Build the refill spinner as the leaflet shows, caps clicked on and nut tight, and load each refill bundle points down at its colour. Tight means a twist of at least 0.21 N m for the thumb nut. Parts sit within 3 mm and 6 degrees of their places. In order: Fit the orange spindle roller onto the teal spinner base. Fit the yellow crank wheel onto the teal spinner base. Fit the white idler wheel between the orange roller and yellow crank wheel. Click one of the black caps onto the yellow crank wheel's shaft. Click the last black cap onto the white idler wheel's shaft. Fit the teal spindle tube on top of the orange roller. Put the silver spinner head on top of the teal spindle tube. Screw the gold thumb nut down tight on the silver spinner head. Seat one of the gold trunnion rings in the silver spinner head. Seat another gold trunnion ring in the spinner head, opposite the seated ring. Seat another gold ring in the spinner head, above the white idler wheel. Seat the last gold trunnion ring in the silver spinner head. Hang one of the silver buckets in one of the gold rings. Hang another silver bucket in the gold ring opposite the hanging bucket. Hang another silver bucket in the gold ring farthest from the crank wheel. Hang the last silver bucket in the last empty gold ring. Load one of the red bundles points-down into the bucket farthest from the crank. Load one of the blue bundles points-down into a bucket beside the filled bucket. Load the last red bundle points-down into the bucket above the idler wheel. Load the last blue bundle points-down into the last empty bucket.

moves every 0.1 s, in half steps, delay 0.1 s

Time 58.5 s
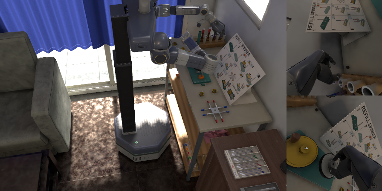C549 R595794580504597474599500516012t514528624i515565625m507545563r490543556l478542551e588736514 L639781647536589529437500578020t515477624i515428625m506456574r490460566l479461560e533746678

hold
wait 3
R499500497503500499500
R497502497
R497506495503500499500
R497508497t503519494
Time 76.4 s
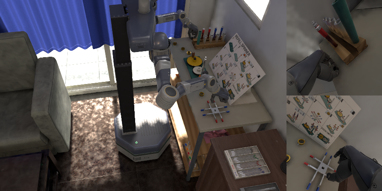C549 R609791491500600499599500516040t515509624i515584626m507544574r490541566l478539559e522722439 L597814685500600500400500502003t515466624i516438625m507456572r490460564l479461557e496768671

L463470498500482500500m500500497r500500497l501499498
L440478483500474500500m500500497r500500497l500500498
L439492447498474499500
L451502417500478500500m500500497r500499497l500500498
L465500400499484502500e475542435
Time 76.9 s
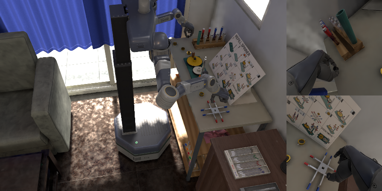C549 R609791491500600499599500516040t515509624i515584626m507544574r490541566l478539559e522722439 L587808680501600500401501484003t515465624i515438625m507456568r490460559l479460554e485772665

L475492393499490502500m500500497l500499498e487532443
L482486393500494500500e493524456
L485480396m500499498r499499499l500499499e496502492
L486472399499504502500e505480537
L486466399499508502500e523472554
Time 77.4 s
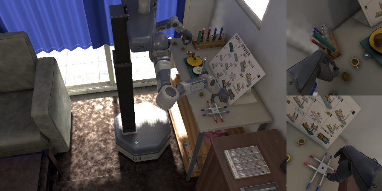C549 R609791491500600499599500516040t515509624i515584626m507544574r490541566l478539559e522722439 L580805652501600500403501475003t515465624i515438625m507456564r490459557l478459551e480780652

L486464399499510502500r500498499l500499500e536492531
L488462401497512501500
L492460401498514499500
L498460403500514500500
L506468409500512500500
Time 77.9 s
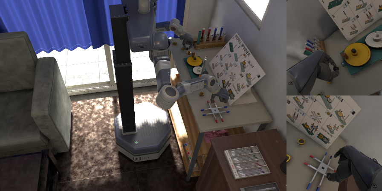C549 R609791491500600499599500516040t515509624i515584626m507544574r490541566l478539559e522722439 L578795624501600500401501485004t515465624i515438625m507455563r490457556l478458551e491779656

L514476418500510500500
L521482423499508502500e592502481
L528486421499508502500e604486498
R497498501 L535488417500508500500e606480490
L541490410499508497500e604476479
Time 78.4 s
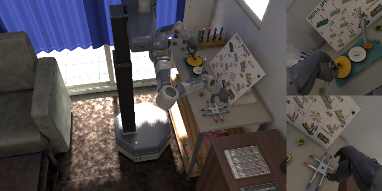C549 R609791491500600499599500516040t515509624i515584626m507544574r490541566l478539559e522722439 L583788601499600501400499493004t515465624i515438625m507455563r490457556l478458551e516782649

L541498410499508497500e591474471
L537522424498508499500
L528544446498508499500
L513548473
L502540492499504497500
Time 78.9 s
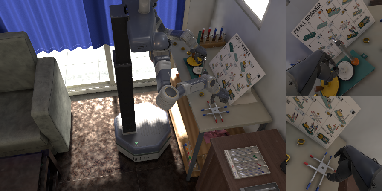C549 R609791490500600499599500516040t515509624i515584626m507544574r490541566l478539559e522722439 L594792580499600500400499500004t515465624i515438625m507455563r490457556l478458551e536777642

L499522502
L497508501
hold
hold
hold
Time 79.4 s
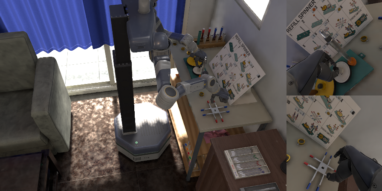C549 R609791491500600499599500516040t515509624i515584626m507544574r490541566l478539559e522722439 L594798578500600500400500502004t515465624i515438625m507455563r490457556l478458551e532779642

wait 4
L497500501
L497504503
L497508503
L497510501
L497510501
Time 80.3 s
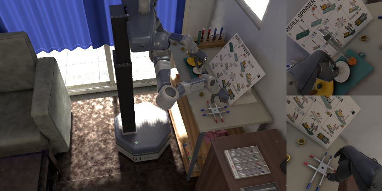C549 R609791491500600499599500516040t515509624i515584626m507544574r490541566l478539559e522722439 L594799579500600500400500502004t515465624i515438625m507455563r490457556l478458551e531779642

L497510501
L497510501
L497508501
hold
hold
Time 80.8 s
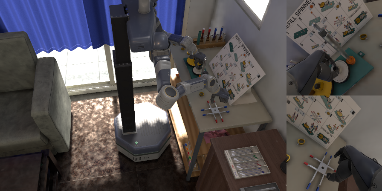C549 R609791491500600499599500516040t515509624i515584626m507544574r490541566l478539559e522722439 L594802578501600500400501502004t515465624i515438625m507455563r490457556l478458551e529780642

L497504501
L497508501t502482494i503518494
L497512501t502481493i503519493e501498504
L497514501m500500499e499500504
L499512504t503481493
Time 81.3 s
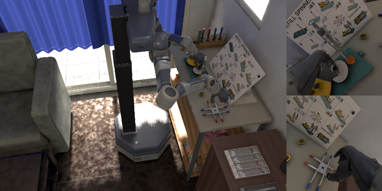C549 R609791491500600499599500516040t515509624i515584626m507544574r490541566l478539559e522722439 L594802578501600500400501502003t515465624i515439625m507455563r490457556l478458551e529780642

hold
L497504501
L497498501
hold
L497500501
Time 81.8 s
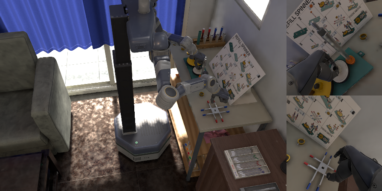C549 R609791491500600499599500516040t515509624i515584626m507544574r490541566l478539559e522722439 L594802578501600500400501502003t516465624i515439625m507455562r490457556l478458551e529780642

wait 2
Lt502486495i503515495
L499498502t501495499i501505499
Lt500501500i500499500
L497494501t500502500i499498500
L497480503t500503500i500497500
L499464508498500499500t500504500i500496500
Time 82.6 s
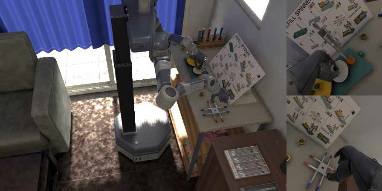C549 R609791491500600499599500516040t515509624i515584626m507544574r490541566l478539559e522722439 L594802578500600500400500502006t516467624i516437625m507455562r490457556l478458551e530780642

L502456532494500500500t500512500i500490500m500501505r500502503l501502502
L504456558491500501500m500501506r500503504l500501503
L508462580487500500500t500508500m500500506r500501505l501502505e465498537
L510466592485500500500m499500506r500501503
L511468596485500501500m499500506r500500502l500500502
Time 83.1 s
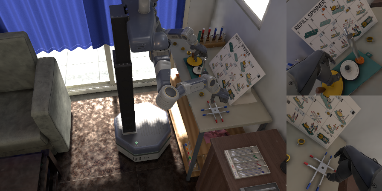C549 R609791491500600500599500516040t515509624i515584626m507544574r490541566l478539559e522722439 L596791590500600493400500502023t516479624i515426625m507456568r490459560l478460554e527779648

L510468594483500501500r500500502l500500502
L510468594483500501500m500500502r500500502
L509468595483500501500r500500502l500500502e475488532
L511468596481500500500r500500502l500500502e480484536
L511470596481500500500r500500502e485482533
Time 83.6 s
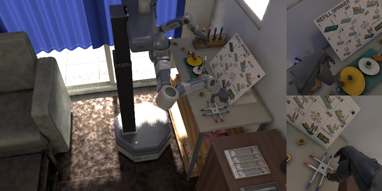C549 R609791491500600500599500516040t515509624i515584626m507544574r490541566l478539559e522722439 L599782615499597477400500502024t515480624i515426625m506456574r490460564l478460558e516778656

L511470596483500501500r500500502
L510468594483500501500
L510468594483500501500l501501500
L510470594485500501500
L508474585487500500500
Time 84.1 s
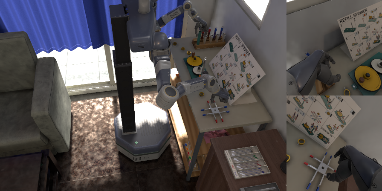C549 R609791491500600499599500516040t515509624i515584626m507544574r490541566l478539559e522722439 L602773641499592461400500502024t515480624i515426625m506456574r490460566l478461559e514772665

L506484571490500499500
L504506545494500500500e498488512
L501522517e493502502
L499518504e495506496
L498506499
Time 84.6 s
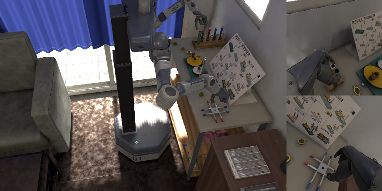C549 R609791491500600499599500516040t515509624i515584626m507544574r490541566l478539559e522722439 L604772657498588453400500502024t515480624i515426625m506456574r490460566l479461559e515768669

hold
hold
L498500499
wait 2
L499514497498498499500t500496500i500503500
L499528497i500504500
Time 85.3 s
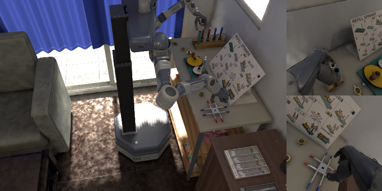C549 R609791491500600499599500516040t515509624i515584626m507544574r490541566l478539559e522722439 L604773657498589454400499502024t515480624i515426625m506456574r490460566l479461559e515769669

L499528497t500496500
L498520499t499496500i499504500
L497510501i499504500
Lt500497500i500504500
Lt500496500i500505500
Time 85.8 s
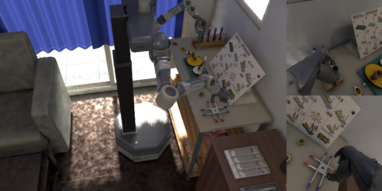C549 R609791491500600499599500516040t515509624i515584626m507544574r490541566l478539559e522722439 L605779656499588453400500501016t515474624i515431625m506456574r490460566l479461559e513772666

Li500505500
Lt500496500i500504500
Lt500499500i501505500
Lt500494498i501506498r500500499
L498500499t501487496i502513496m500500497r500500497l500500498
